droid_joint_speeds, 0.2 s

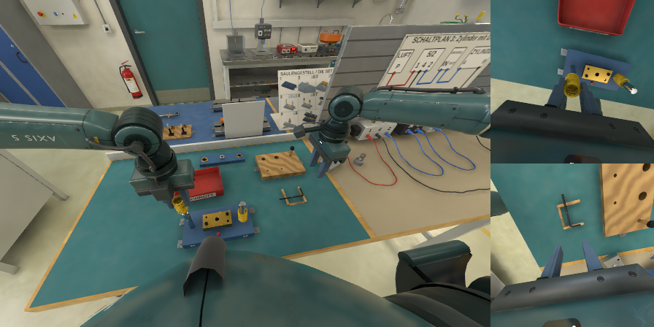R joints 107 64 -111 113 95 -81 -42, 413 -291 151, 0 0 -100, 100 0 0, 38. L joints 109 36 -109 123 -82 75 83, 356 111 163, 1 0 -100, 1 -100 0, 28. Torso joints 431. Base. Head -10 45. Camera 109 -14 520, 70 -12 -71, -17 -99 0

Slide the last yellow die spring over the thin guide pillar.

[-0.01, 0.01, -0.01, 0.01, -0.01, 0.01, 0.00, 0.66, 0.05, -0.05, -0.07, 0.02, 0.00, -0.07, 0.05, 1.00, 0.005, 0.000, 0.000, 0.00, 0.00, 0.00]
